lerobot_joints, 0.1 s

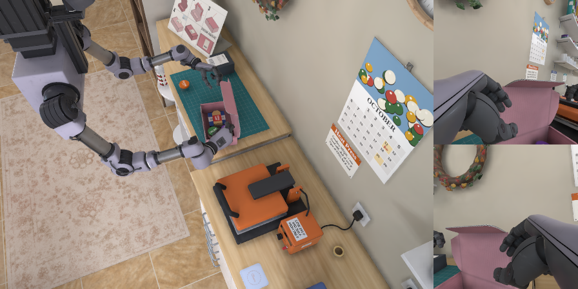R joints 20 9 85 75 -51 -20, 632 -133 197, 22 82 -53, 87 8 49, 28, tips 15 25 125, 22 68 126, 5 69 125, -11 40 66, -27 37 59. L joints 22 10 82 78 -53 -21, 633 139 195, 19 -82 -54, -87 11 -47, 28, tips 15 -25 124, 22 -68 125, 5 -68 125, -11 -40 66, -27 -37 59. Torso joints 710. Base. Camera 481 -1073 1497, 7 55 -83, 99 -16 -3
{"right_j1.pos": 19.9, "right_j2.pos": 8.7, "right_j3.pos": 84.7, "right_j4.pos": 75.3, "right_j5.pos": -50.6, "right_j6.pos": -19.7, "right_grip.pos": 29, "right_thumb_x.pos": 14.9, "right_thumb_y.pos": 25.0, "right_thumb_z.pos": 124.8, "right_index_x.pos": 22.3, "right_index_y.pos": 67.9, "right_index_z.pos": 125.6, "right_middle_x.pos": 5.0, "right_middle_y.pos": 68.6, "right_middle_z.pos": 125.3, "right_ring_x.pos": -11.3, "right_ring_y.pos": 40.1, "right_ring_z.pos": 65.8, "right_little_x.pos": -27.0, "right_little_y.pos": 37.5, "right_little_z.pos": 59.4, "left_j1.pos": 21.5, "left_j2.pos": 10.0, "left_j3.pos": 81.9, "left_j4.pos": 77.9, "left_j5.pos": -52.8, "left_j6.pos": -21.1, "left_grip.pos": 29, "left_thumb_x.pos": 14.8, "left_thumb_y.pos": -25.4, "left_thumb_z.pos": 124.3, "left_index_x.pos": 22.4, "left_index_y.pos": -68.1, "left_index_z.pos": 125.3, "left_middle_x.pos": 5.0, "left_middle_y.pos": -68.0, "left_middle_z.pos": 125.3, "left_ring_x.pos": -11.3, "left_ring_y.pos": -40.3, "left_ring_z.pos": 65.9, "left_little_x.pos": -27.0, "left_little_y.pos": -37.2, "left_little_z.pos": 59.4, "t1.pos": 709.7, "forward.pos": 0.0, "left.pos": 0.0, "turn_left.pos": 0.0}

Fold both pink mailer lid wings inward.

{"right_j1.pos": 22.6, "right_j2.pos": 10.3, "right_j3.pos": 80.6, "right_j4.pos": 73.4, "right_j5.pos": -49.7, "right_j6.pos": -10.0, "right_grip.pos": 29, "right_thumb_x.pos": 15.5, "right_thumb_y.pos": 24.5, "right_thumb_z.pos": 124.8, "right_index_x.pos": 22.3, "right_index_y.pos": 68.1, "right_index_z.pos": 125.7, "right_middle_x.pos": 5.0, "right_middle_y.pos": 68.8, "right_middle_z.pos": 125.3, "right_ring_x.pos": -11.4, "right_ring_y.pos": 40.1, "right_ring_z.pos": 65.9, "right_little_x.pos": -27.2, "right_little_y.pos": 37.4, "right_little_z.pos": 59.5, "left_j1.pos": 24.7, "left_j2.pos": 11.4, "left_j3.pos": 77.2, "left_j4.pos": 76.1, "left_j5.pos": -52.0, "left_j6.pos": -12.2, "left_grip.pos": 29, "left_thumb_x.pos": 14.7, "left_thumb_y.pos": -25.5, "left_thumb_z.pos": 124.3, "left_index_x.pos": 22.4, "left_index_y.pos": -68.0, "left_index_z.pos": 125.3, "left_middle_x.pos": 5.0, "left_middle_y.pos": -67.8, "left_middle_z.pos": 125.4, "left_ring_x.pos": -11.6, "left_ring_y.pos": -40.7, "left_ring_z.pos": 65.1, "left_little_x.pos": -27.2, "left_little_y.pos": -37.2, "left_little_z.pos": 59.4, "t1.pos": 709.7, "forward.pos": 0.1, "left.pos": -0.1, "turn_left.pos": 0.0}
